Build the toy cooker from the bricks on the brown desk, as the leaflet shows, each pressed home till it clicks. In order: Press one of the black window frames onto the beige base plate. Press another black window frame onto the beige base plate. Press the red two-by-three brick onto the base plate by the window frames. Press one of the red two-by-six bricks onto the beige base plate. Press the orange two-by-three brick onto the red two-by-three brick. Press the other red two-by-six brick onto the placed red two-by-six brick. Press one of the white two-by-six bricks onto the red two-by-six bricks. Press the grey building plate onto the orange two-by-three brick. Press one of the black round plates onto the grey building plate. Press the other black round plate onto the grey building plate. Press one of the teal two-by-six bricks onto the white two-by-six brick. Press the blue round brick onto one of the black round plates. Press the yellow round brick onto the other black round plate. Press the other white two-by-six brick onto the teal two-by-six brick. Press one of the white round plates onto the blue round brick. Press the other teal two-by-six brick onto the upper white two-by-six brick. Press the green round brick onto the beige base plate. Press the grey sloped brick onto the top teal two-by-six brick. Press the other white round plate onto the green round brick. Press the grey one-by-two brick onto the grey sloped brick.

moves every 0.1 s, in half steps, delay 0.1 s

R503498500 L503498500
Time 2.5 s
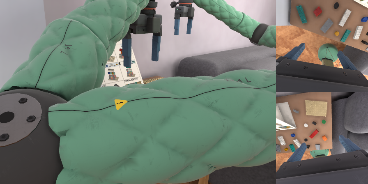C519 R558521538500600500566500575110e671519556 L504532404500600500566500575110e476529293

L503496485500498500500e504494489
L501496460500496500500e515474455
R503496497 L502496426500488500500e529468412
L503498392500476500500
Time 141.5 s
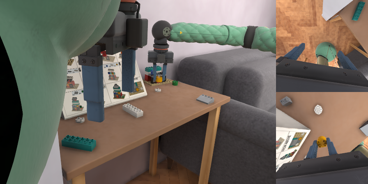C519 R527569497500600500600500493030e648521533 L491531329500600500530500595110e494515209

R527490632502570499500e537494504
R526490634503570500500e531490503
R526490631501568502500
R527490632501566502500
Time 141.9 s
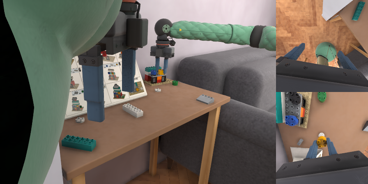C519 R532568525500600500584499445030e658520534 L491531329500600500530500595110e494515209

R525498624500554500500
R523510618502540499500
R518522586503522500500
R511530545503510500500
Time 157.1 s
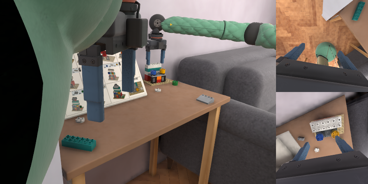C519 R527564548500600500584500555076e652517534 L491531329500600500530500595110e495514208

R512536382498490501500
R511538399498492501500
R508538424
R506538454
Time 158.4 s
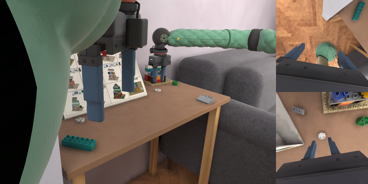C519 R529579519500600501579500561040e655524534 L491531329500600500530500595110e494514209

R503526500e492508499
R503538500497500500500
R500542500
R502540499
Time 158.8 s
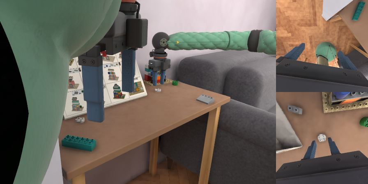C519 R529585519500600500579500561040e655526534 L491531329500600500530500595110e494515209

R503528500
R503514500
hold
hold
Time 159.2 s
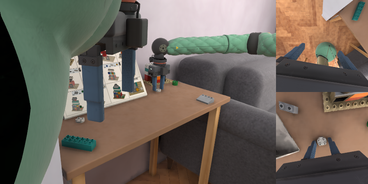C519 R529590519500600499579500561040e655529534 L491531329500600500530500595110e494515209

hold
R503496500500500500460
hold
hold
hold
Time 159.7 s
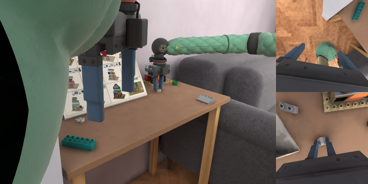C519 R529590519500600499579500561024e654529534 L491531329500600500530500595110e494515209

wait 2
R503486500500504500500
R501464502500508500500
R501444504500526500500
R500434510500552500500
R499432521500570500500
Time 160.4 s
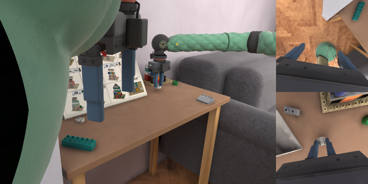C519 R529584519500600499584500554024e654527534 L491531329500600500530500595110e494515209

R498438530500576500500e490472500
R497446538500580500500 Le493502508
R495452548501582502500
R494460553501580502500
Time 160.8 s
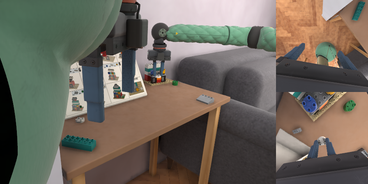C519 R528572525500600499600500502024e654521534 L491531329501600500530500595110e494515209

R494472559500580500500
R493476562500580500500
R492482563502580499500
R493488562503572500500
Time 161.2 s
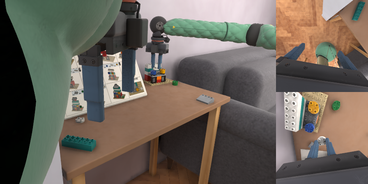C519 R526565537500600499584500446024e653518534 L491531329500600500530500595110e494515209

R494498553501556502500
R499510540501538502500
R500522523500520500500
R500524510
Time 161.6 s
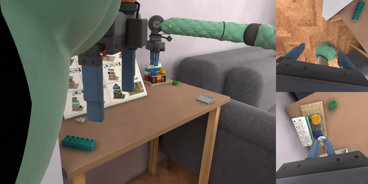C519 R525565548500600500554500416024e650518534 L491531329500600500530500595110e494515209

R501512502500502500500
hold
R503496500
hold
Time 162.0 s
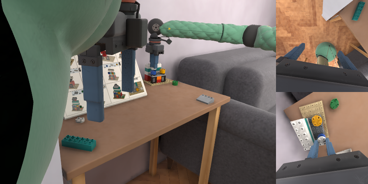C519 R524569549500600500551500414024e650520534 L491531329500600500530500595110e494515209

hold
hold
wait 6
R503502500
R501506502501500502500
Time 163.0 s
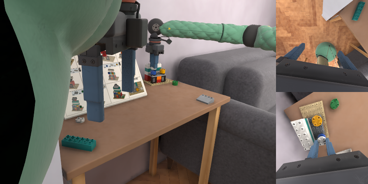C519 R524569550500600500551500414024e650520534 L491531329500600500530500595110e494515209

R501508502
R503508500
R503508500
R503512500
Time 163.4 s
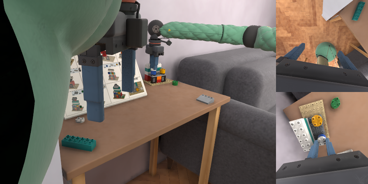C519 R524570550499600500551501414024e650520534 L491531329500600500530500595110e494515209

R503516500
R503516500499500498500
R503512500
hold
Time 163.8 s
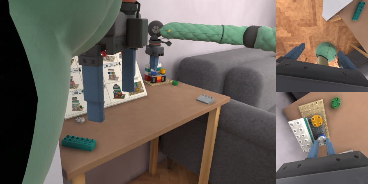C519 R524571550500600500552501414024e650521534 L491531329500600500530500595110e494515209

hold
R503508500
R503502500500500500500
R503500500
R503498500500500500515
R503498500500500500508
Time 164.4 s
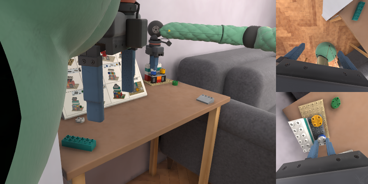C519 R524571550500600500551500414024e650521534 L491531329501600500530500595110e494515209

hold
hold
hold
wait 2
R502476499
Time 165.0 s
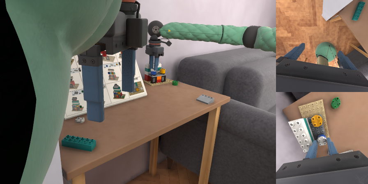C519 R524571550500600500551500414032e650521534 L491531329500600500530500595110e494515209

R503454497
R510444487
R519454469
R534474437500496503500
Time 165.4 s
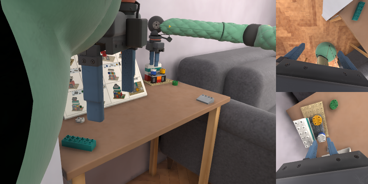C519 R525564549500600500552501414032e651518534 L491531329500600500530500595110e494514209

R549494409498492504540e549502504
R551510392495490504540e549508504 Le491502508
R542514386494488505540e538518503
R520516378492484506540e514518501
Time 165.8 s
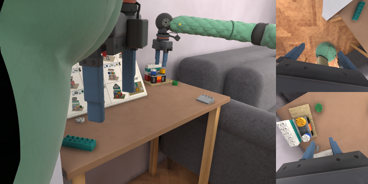C519 R533562532497600500555501417058e661518534 L491531329500600500530500595110e494515209

R499518372491482508534e490518500
R475514374491482508500
R458510375492480509500
R445508378492480509500
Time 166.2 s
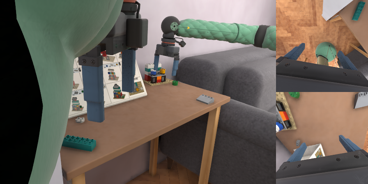C519 R533565506492600494565501424110e661520535 L491531329500600500530500595110e494515209

R436506379491480508500
R431506383491482508500e403516486
R426504383491482508500e394514480
R428502389491482508500e396514476
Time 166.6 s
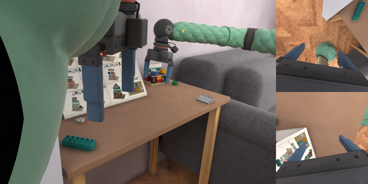C519 R520567480488598487575500434110e644524533 L491531329500600500530500595110e494514209

R425506386491480508500
R426500390491482508500
R427504387489482506500
R427502387489480506500
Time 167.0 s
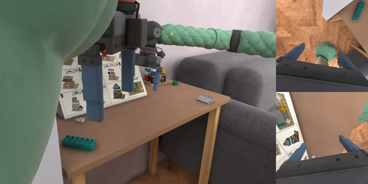C519 R504569457486597479583500445110e623527527 L491531329500600500530500595110e494515209

R426502390491482508500
R428502389491482508500e396518445
R429502390491482505500
R429502390491482505500
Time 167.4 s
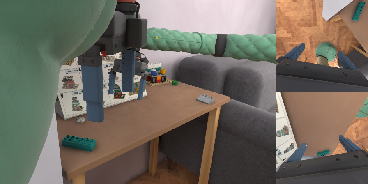C519 R488570433486595471590500457110e601531517 L491531329500600500530500595110e494515209

R428504389491482505500
R428500391491484505500
R427502387491484505500
R433508395493490503500
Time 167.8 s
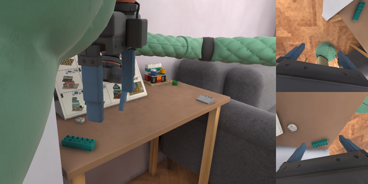C519 R472571410488592463595500469110e581534503 L491531329500600500530500595110e494514209

R441514408496494501500
R461522442498498501500
R481528474500500503500
R498520494
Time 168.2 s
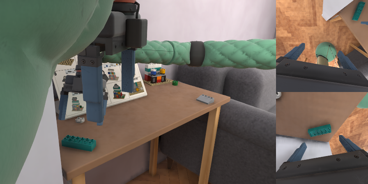C519 R459574391490591459597499474110e566537489 L491531329500600500530500595110e493514210

R502506499
hold
hold
R502510499
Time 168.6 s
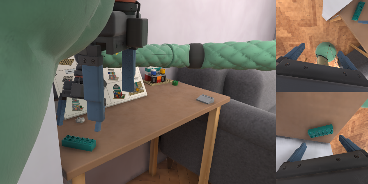C519 R459577390489591459597500474110e566539488 L491531329500600500530500595110e493514209

R502524499
R502538499
R502542499
R503538500
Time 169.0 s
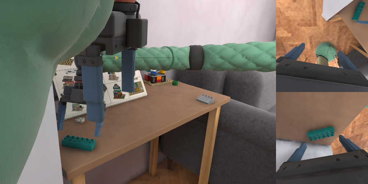C519 R458582390489591459597500474110e566542487 L491531329500600500530500595110e493514209

R503526500
R503514500
hold
hold
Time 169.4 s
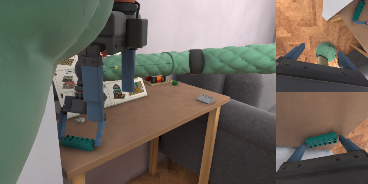C519 R458589390489591459597500474110e567545487 L491531329500600500530500595110e494514209

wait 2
R503496500500500500460
R503496500500500500460
R503496500500500500460
R503496500500500500460
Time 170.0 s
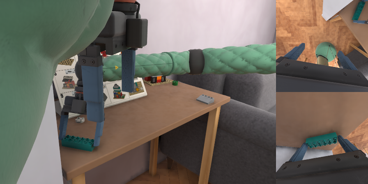C519 R458589390489591459597500474095e567545487 L491531329500600500530500595110e493514209

R503496500500500500490
R500496500500500500490
R501494502500500500490
R507480505
R514462514501502502500
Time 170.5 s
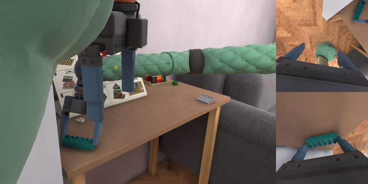C519 R458589390489591459597500474094e566545487 L491531329500600500530500595110e493514209

R532456543501508502500
R553462575500514500500
R566472601499526498500
R574480610499536498500
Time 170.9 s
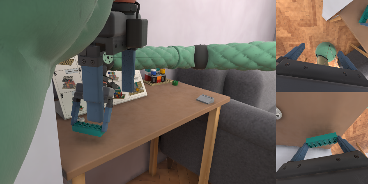C519 R466581401486591460594501467094e573541495 L491531329500600500530500595110e493514210

R576484613500544500500
R575486612500550500500
R575484615500554500500
R575486615499554498500e610484563
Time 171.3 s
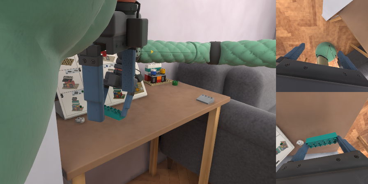C519 R481578424473591467578500438094e596539513 L491531329500600500530500595110e494514209

R576486616500554500500
R575486615500552500500
R575484615500552500500
R576484616500554500500
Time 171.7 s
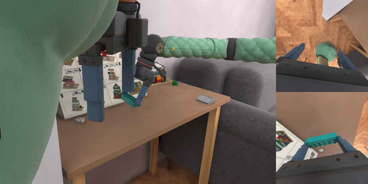C519 R496576449462590479549500413094e621536526 L491531329500600500530500595110e494515209

R577486618502554499500e605484528
R576486616500554497500e604484524
R577484618500554500500e601488516
R577486615500552500500e597488512
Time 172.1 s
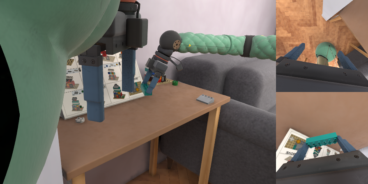C519 R512573473458591495511500401094e645533532 L491531329500600500530500595110e494515209

R576486619500554500500
R573482621500554500500
R563480626502554499500
R553478629502552499500e553486498
